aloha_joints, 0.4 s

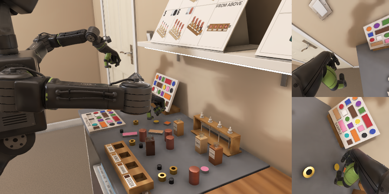R joints 82 20 -93 92 -133 66 -132, 555 -10 26, 11 -19 -98, 87 50 0, 18, tips 16 24 106, 17 69 108, 6 43 74, -10 40 66, -21 39 59. L joints 131 71 -116 111 73 -80 64, 480 378 211, 0 0 -100, -91 -42 0, 17, tips 17 -24 106, 17 -70 107, 6 -43 74, -10 -40 66, -21 -39 60. Torso joints 315. Base. Camera 126 -876 448, 38 87 -31, 91 -42 -4
[2.284, 1.232, -2.031, 1.943, 1.278, -1.399, 1.126, 0.18, 0.017, -0.024, 0.106, 0.017, -0.070, 0.107, 0.006, -0.043, 0.074, -0.010, -0.040, 0.066, -0.021, -0.039, 0.060, 1.438, 0.356, -1.624, 1.608, -2.322, 1.158, -2.309, 0.18, 0.016, 0.024, 0.106, 0.017, 0.069, 0.108, 0.006, 0.043, 0.074, -0.010, 0.040, 0.066, -0.021, 0.039, 0.059, 0.315, 0.000, 0.000, 0.000]

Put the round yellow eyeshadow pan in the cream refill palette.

[2.284, 1.233, -2.031, 1.942, 1.277, -1.399, 1.125, 0.18, 0.017, -0.024, 0.107, 0.017, -0.070, 0.107, 0.006, -0.044, 0.074, -0.010, -0.040, 0.066, -0.021, -0.039, 0.060, 1.394, 0.426, -1.561, 1.584, -2.195, 1.032, -2.359, 0.19, 0.017, 0.024, 0.106, 0.017, 0.070, 0.108, 0.006, 0.044, 0.074, -0.010, 0.040, 0.067, -0.021, 0.039, 0.060, 0.315, 0.000, 0.000, 0.000]
